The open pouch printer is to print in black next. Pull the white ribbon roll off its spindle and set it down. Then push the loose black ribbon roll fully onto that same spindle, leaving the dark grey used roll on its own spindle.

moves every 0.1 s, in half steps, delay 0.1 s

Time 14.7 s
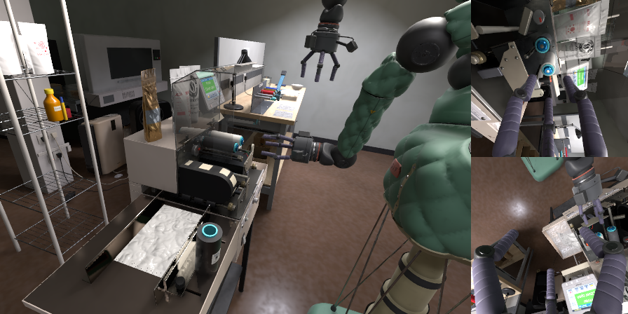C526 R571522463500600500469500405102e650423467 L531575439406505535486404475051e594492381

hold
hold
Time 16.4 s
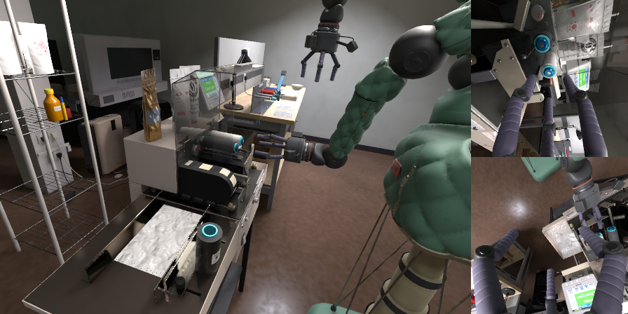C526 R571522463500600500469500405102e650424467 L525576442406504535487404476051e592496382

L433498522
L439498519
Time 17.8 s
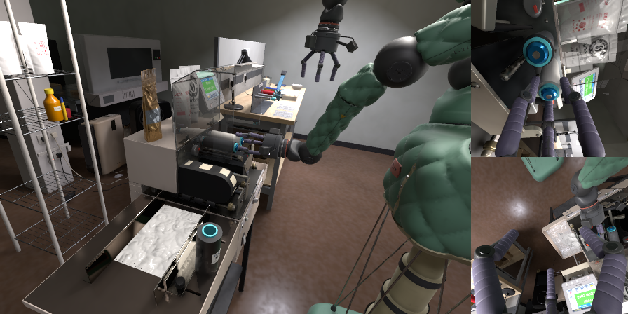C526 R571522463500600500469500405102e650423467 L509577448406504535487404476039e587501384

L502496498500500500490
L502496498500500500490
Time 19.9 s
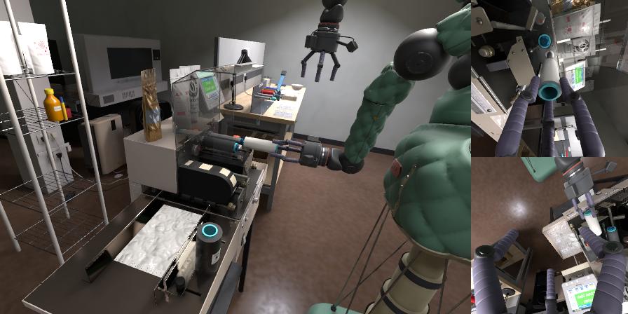C526 R571522463500600500469500405102e650424467 L541577438405501531491404474038e597496385

hold
hold
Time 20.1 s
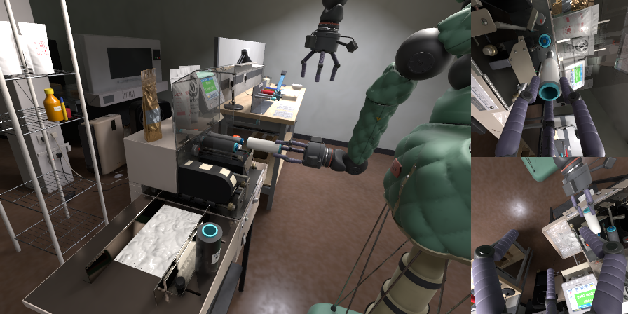C526 R571522463500600500469500405102e650424467 L542577437405500531491404474038e598496385

hold
L504492494500502498500
L506488492498504492500
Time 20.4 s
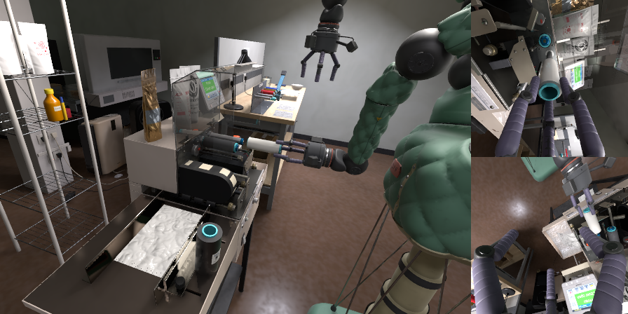C526 R571522463500600500469500405102e650424467 L542577437405500531491404474038e598496385

L507478486497508484500
L507470478495512476500
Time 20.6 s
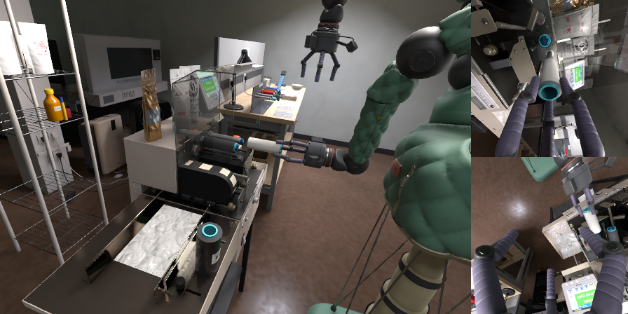C526 R571522463500600500469500405102e650424467 L542576437405503532488404474038e598492383

L510458468494514468500
L510450460494516462500
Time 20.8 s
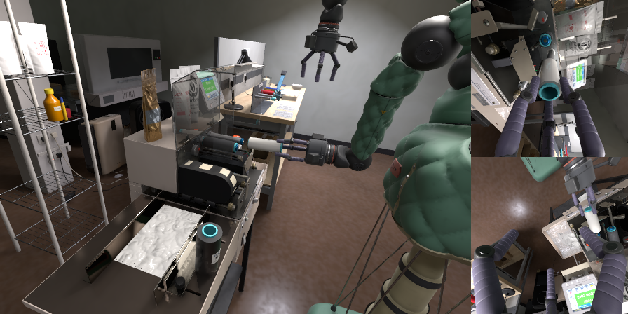C526 R571522463500600500469500405102e650424467 L543575436406508534483404476038e598489382

L509444448494516456500
L507442436497514454500
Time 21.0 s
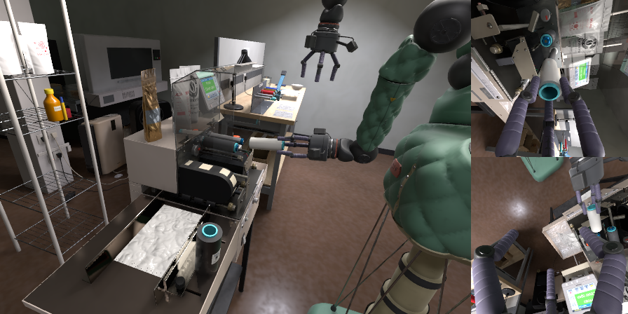C526 R571522463500600500469500405102e650424467 L543571433409518538472406479038e598480376

L502440422497512452500
L495444410499508450500
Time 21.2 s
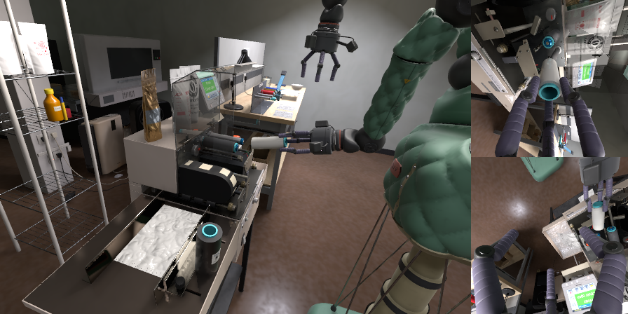C526 R571522463500600500469500405102e650424467 L544566427416533542456412482038e599463364

L486448397499504450500
L476456387497500450500
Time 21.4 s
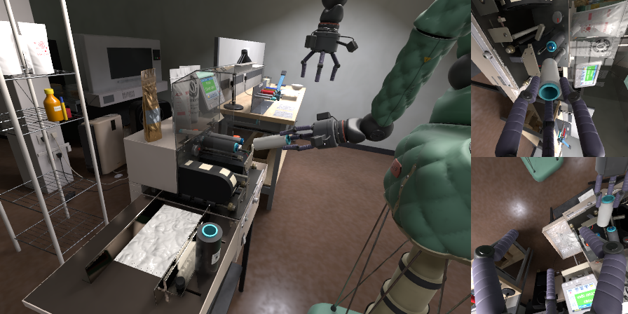C526 R571522463500600500469500405102e650424467 L543562420422544544444419483038e602454354

L466466380495498450500
L459476378493496450500
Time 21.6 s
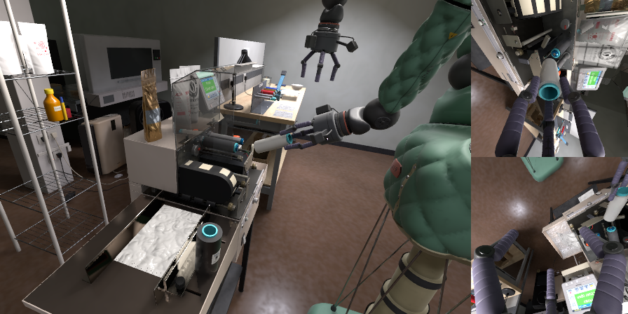C526 R571522463500600500469500405102e650424467 L541558412429555544433427484038e604447345

L449486375491494449500
L443496379489494451500
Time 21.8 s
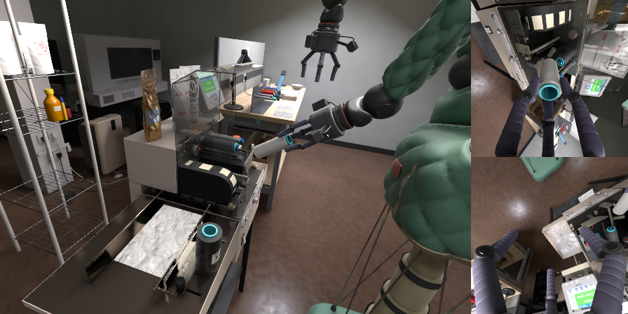C526 R571522463500600500469500405102e650424467 L539557405435563543426434485038e605444341

L444504397488496457500
L449508415488496465500e453490471
